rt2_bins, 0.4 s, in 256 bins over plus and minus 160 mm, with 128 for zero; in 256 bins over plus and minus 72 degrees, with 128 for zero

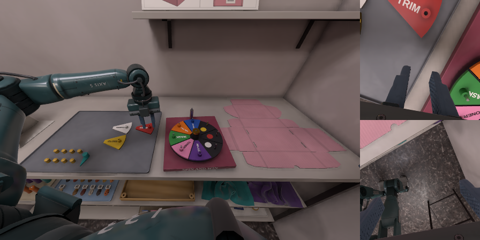R 352 -398 1052, 0 0 -100, 0 -100 0, 110. L 441 255 953, 0 0 -100, 47 -88 0, 29. Base. Head 16 40. Camera 111 23 1299, 74 21 -64, 27 -96 0

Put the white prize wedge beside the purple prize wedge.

0 128 128 128 128 128 128 0 146 209 116 127 128 172 188 128 128 128 128 128
